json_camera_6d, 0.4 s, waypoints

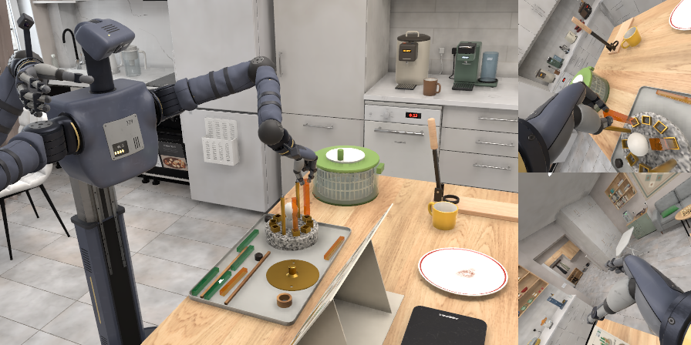R -356 -161 976, 93 22 -31, -37 35 -86, 96, tips 15 -12 123, 21 106 124, 4 106 125, -13 107 122, -28 104 102. L 144 23 1634, 6 84 54, -87 31 -37, 2, tips 15 -35 124, 16 -59 126, 7 -45 63, -10 -43 56, -22 -42 51. Camera 866, -6 -92 -40
{"right": {"position": [-0.356, -0.161, 0.976], "rotation": [0.083, -0.912, -0.401, -0.370, 0.346, -0.862], "gripper": 0.096, "thumb": [0.015, -0.012, 0.123], "index": [0.021, 0.106, 0.124], "middle": [0.004, 0.106, 0.125], "ring": [-0.013, 0.107, 0.122], "little": [-0.028, 0.104, 0.102]}, "left": {"position": [0.144, 0.023, 1.634], "rotation": [0.480, 0.450, -0.753, -0.875, 0.309, -0.374], "gripper": 0.002, "thumb": [0.015, -0.035, 0.124], "index": [0.016, -0.059, 0.126], "middle": [0.007, -0.045, 0.063], "ring": [-0.010, -0.043, 0.056], "little": [-0.022, -0.042, 0.051]}}

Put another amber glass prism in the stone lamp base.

{"right": {"position": [-0.356, -0.161, 0.976], "rotation": [0.083, -0.912, -0.402, -0.370, 0.346, -0.862], "gripper": 0.096, "thumb": [0.015, -0.012, 0.123], "index": [0.021, 0.106, 0.124], "middle": [0.004, 0.106, 0.125], "ring": [-0.013, 0.107, 0.122], "little": [-0.028, 0.104, 0.102]}, "left": {"position": [0.144, 0.039, 1.643], "rotation": [0.480, 0.458, -0.748, -0.875, 0.314, -0.370], "gripper": 0.000, "thumb": [0.017, -0.049, 0.120], "index": [0.018, -0.045, 0.122], "middle": [0.007, -0.045, 0.063], "ring": [-0.010, -0.043, 0.056], "little": [-0.022, -0.042, 0.052]}}
